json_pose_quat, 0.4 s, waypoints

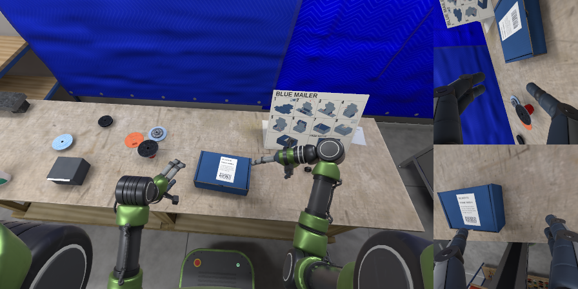R 456 -192 1080, 10 30 -95, -13 -94 -31, 126, tips 0 -75 146, 12 74 147, -12 74 147. L 401 166 1114, 74 -35 -57, -46 37 -81, 69, tips 0 44 144, 12 -42 145, -12 -42 145. Base. Head 3 57. Camera 101 3 1792, 54 3 -84, 5 -100 0
{"right": {"position": [0.456, -0.192, 1.080], "rotation": [0.157, -0.984, 0.070, -0.039], "gripper": 0.126, "thumb": [0.000, -0.075, 0.146], "index": [0.012, 0.074, 0.147], "middle": [-0.012, 0.074, 0.147]}, "left": {"position": [0.401, 0.166, 1.114], "rotation": [0.275, -0.423, 0.780, -0.371], "gripper": 0.069, "thumb": [0.000, 0.044, 0.144], "index": [0.012, -0.042, 0.145], "middle": [-0.012, -0.042, 0.145]}, "base": [0.000, 0.000, 0.000], "head": [0.050, 1.000]}

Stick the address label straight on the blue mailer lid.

{"right": {"position": [0.455, -0.196, 1.084], "rotation": [0.155, -0.985, 0.070, -0.036], "thumb": [0.000, -0.074, 0.146], "index": [0.012, 0.074, 0.146], "middle": [-0.012, 0.074, 0.146]}, "left": {"position": [0.401, 0.167, 1.114], "index": [0.012, -0.043, 0.145], "middle": [-0.012, -0.043, 0.145]}}
